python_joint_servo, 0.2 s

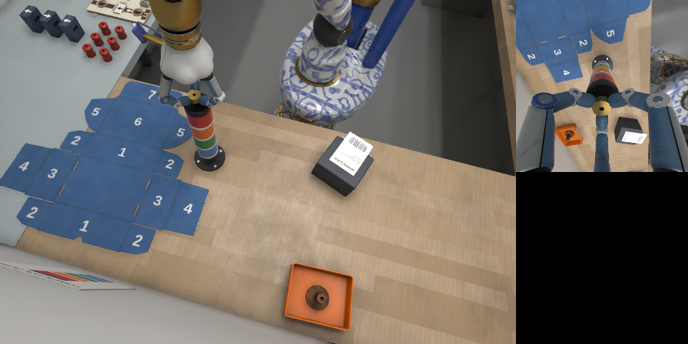R joints 29 25 19 64 -9 92 -162, 533 -147 267, 1 -2 -100, -87 49 -2, 21, tips 0 -19 132, 16 9 132, -15 9 132. Torso joints 415. Base. Camera 797 107 718, -37 -14 -92, -46 88 5
arm.servo_j([0.501, 0.431, 0.336, 1.114, -0.159, 1.606, -2.833])
arm.gripper.move(0.021)
arm.move_thumb(0.000, -0.019, 0.132)
arm.move_index(0.016, 0.009, 0.132)
arm.move_middle(-0.015, 0.009, 0.132)
torso.move(0.415)
base.move(0.000, 0.000, 0.000)

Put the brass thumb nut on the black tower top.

arm.servo_j([0.503, 0.429, 0.336, 1.126, -0.159, 1.595, -2.833])
arm.gripper.move(0.006)
arm.move_thumb(0.000, -0.015, 0.129)
arm.move_index(0.008, 0.005, 0.127)
arm.move_middle(-0.007, 0.004, 0.127)
